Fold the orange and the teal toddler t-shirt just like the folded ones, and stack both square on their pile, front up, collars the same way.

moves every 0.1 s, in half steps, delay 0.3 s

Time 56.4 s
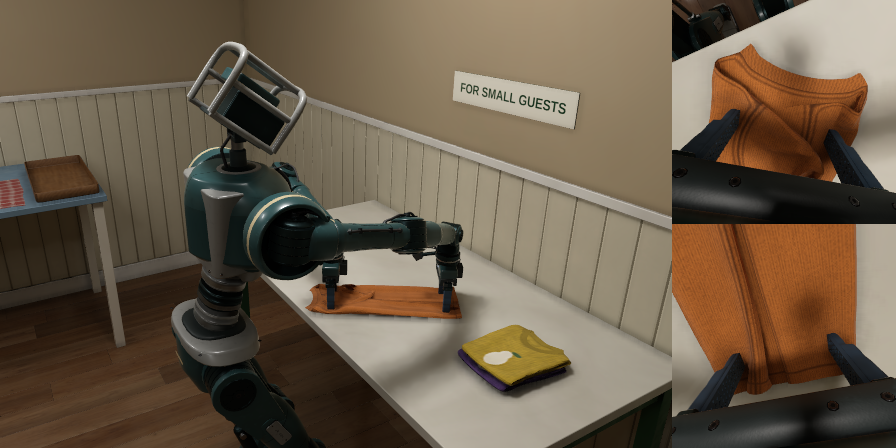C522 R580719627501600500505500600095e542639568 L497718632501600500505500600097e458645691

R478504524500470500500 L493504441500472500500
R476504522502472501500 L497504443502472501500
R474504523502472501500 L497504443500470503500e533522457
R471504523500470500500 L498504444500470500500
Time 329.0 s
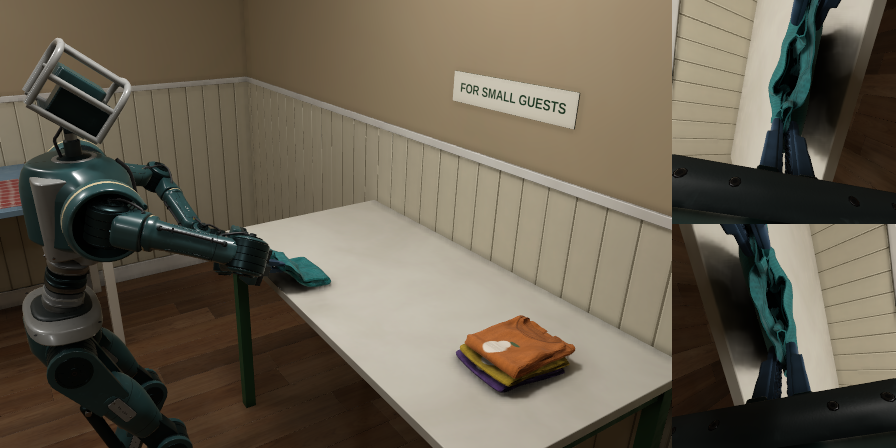C522 R460699647563542566537410522007e451643548 L446698671588542524463590478005e352648711

R503460502486500522500e506438502 L504460501486500522500e512440504
R503460500486500522500e504442501 L502460501488500523500
R502460501486500522500 L500460503488500523500
R500460500486500522500 L500460500486500522500
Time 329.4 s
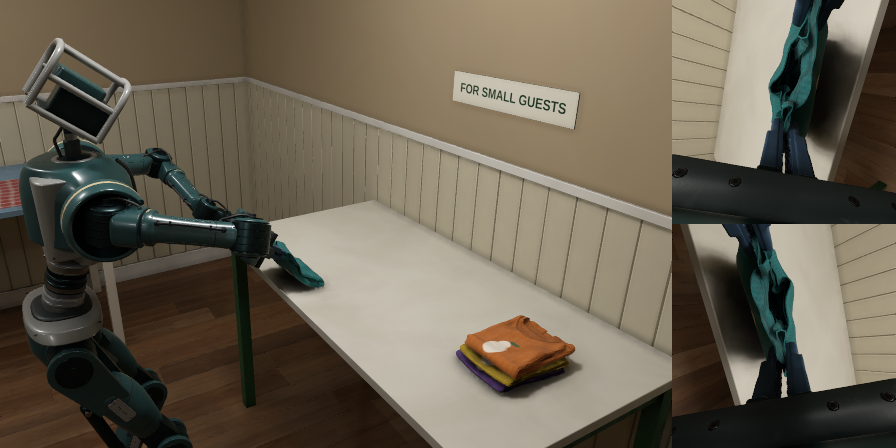C522 R461690647555558561551420531007e453630548 L447689671580557519449581469005e354636713

R498458499486500522500 L500458500485500524500
R495456496488500523500 L497458498485500524500
R492454497488500523500 L494454495486500522500
R486452492486500522500 L486452492486500522500
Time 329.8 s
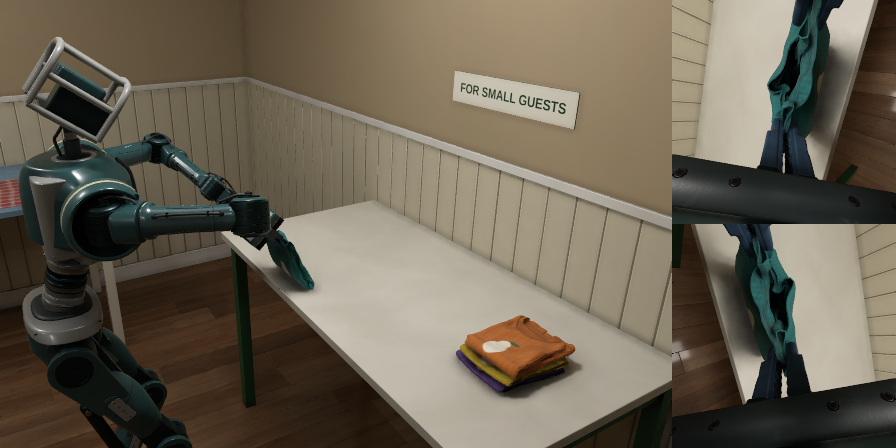C522 R462681647544572554563433538007e454618548 L447680672569571513437568463005e355625714

R478448489486500522500e492460501 L481448489486500522500
R473450486486500522500e491464499 L476450485488500523500
R470452483486500522500 L473452483488498523500
R468458482488500521500 L468458482488498521500
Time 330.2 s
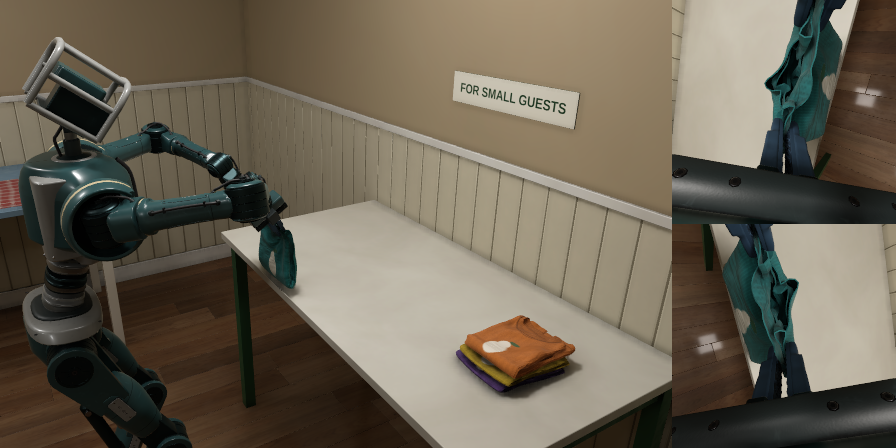C522 R460670646531583546574448544007e453609548 L446669671556583504426552457005e356616713

R467464481489500519500 L467464481489500519500
R464470479491500516500 L464468479491500516500e493476500
R459472475493500513500 L459470475492500511500
R452474470492500511500 L451474472492500511500
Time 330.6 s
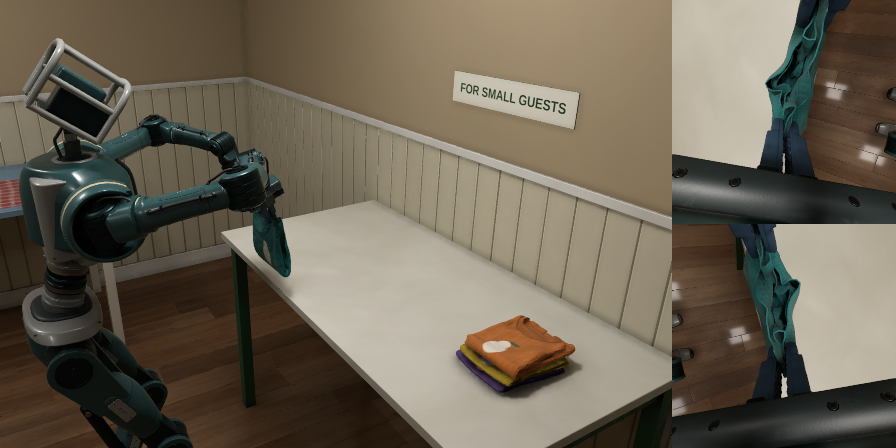C522 R454660643517591538581465548007e451603547 L440659667542591497420535452005e356611712

R446476466493500510500 L446476469493500513500
R440478464495500511500e492482480 L441480465495500511500
R438484463495500511500e492482480 L438482463495500511500
R445488467494500508500 L445488467494500508500
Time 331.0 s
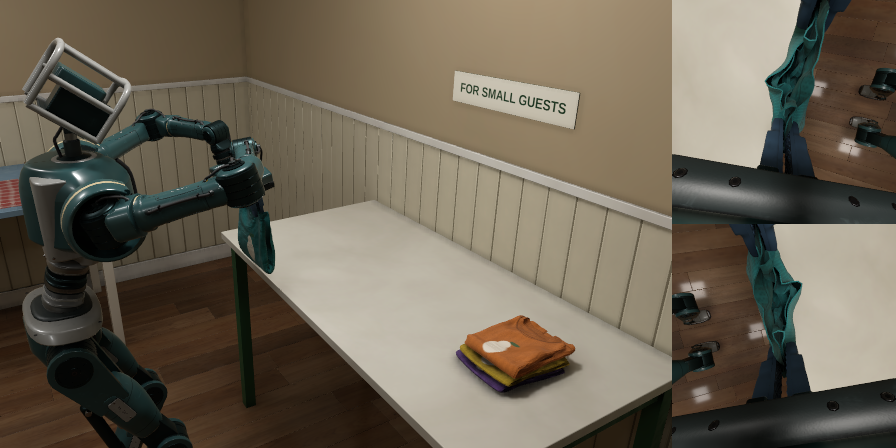C522 R446654638509594533583475549007e450600545 L432653662534594491417525451005e354607713

R457494474495500506500 L459492475495500506500
R478498486496500505500 L478498486
L494500495
L500500500499500502500
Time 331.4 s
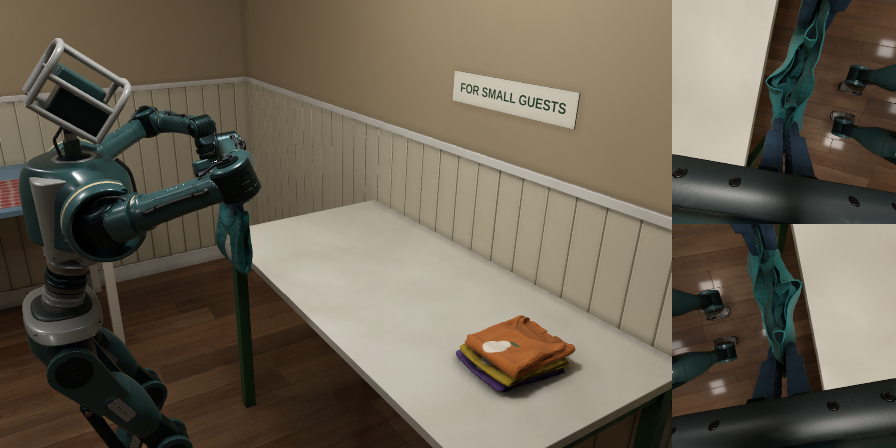C522 R432649630501596529585484550007e449597541 L418648654526596487415516450005e350604713

hold
L500500500
hold
hold
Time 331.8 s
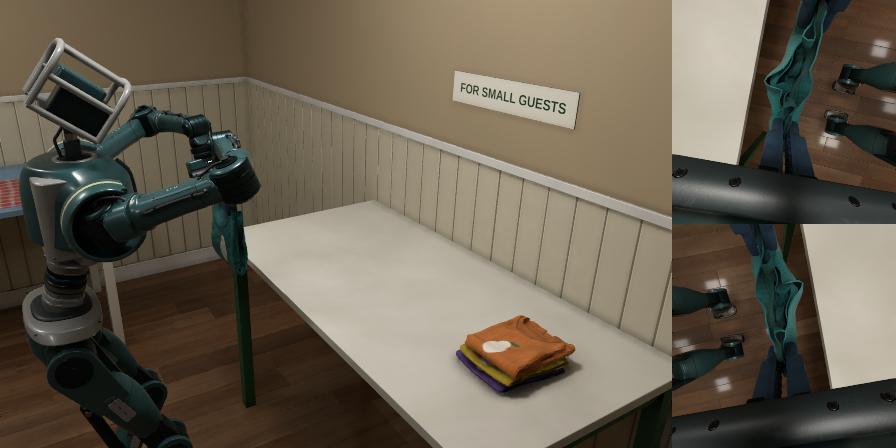C522 R429649628500596528585486550007e449596540 L415648652524596486415514449005e350604714

hold
hold
hold
hold
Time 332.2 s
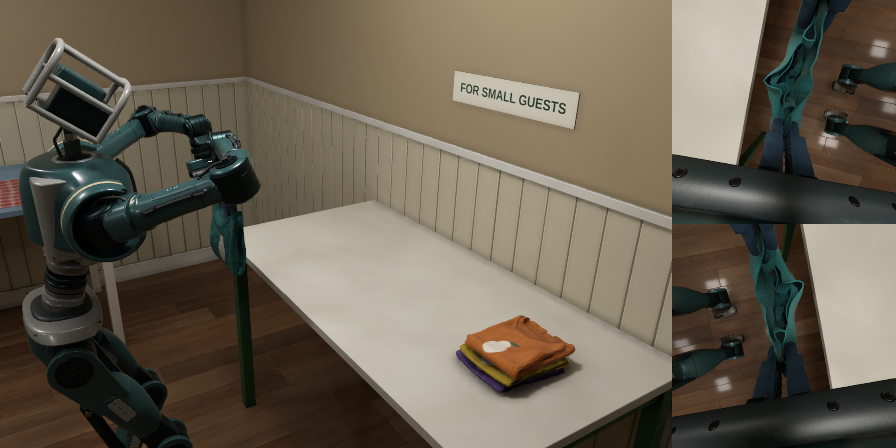C522 R429649628499596528585486550007e449596540 L415648652524596486415514449005e350604714

hold
hold
B501499500
B502496500
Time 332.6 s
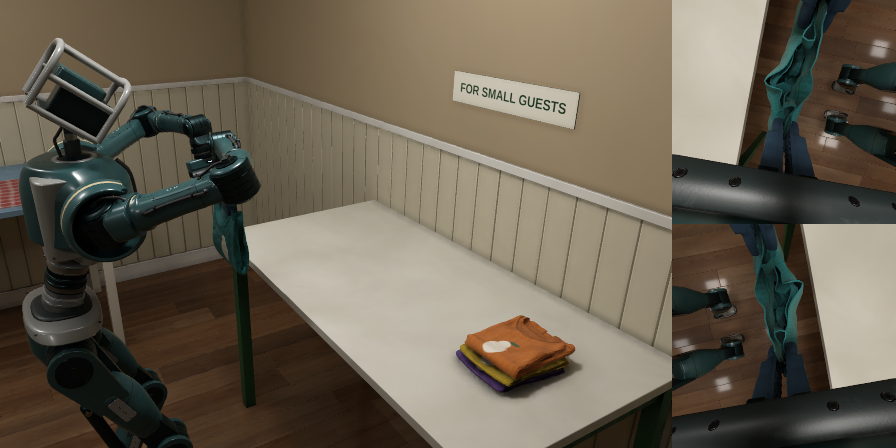C522 R429649628499596528585486550007e449596540 L415648652524596486415514449005e350604714

B504494500
B505491500
B506489500
B508487500
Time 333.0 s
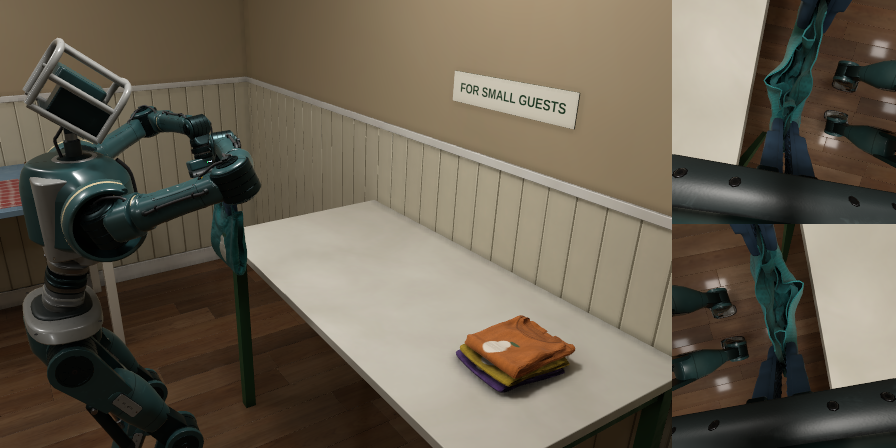C522 R429649628500596527585486550007e449596540 L415648652524596486415514449005e351604713

B509485500
B510483500
B511481500
B512479500
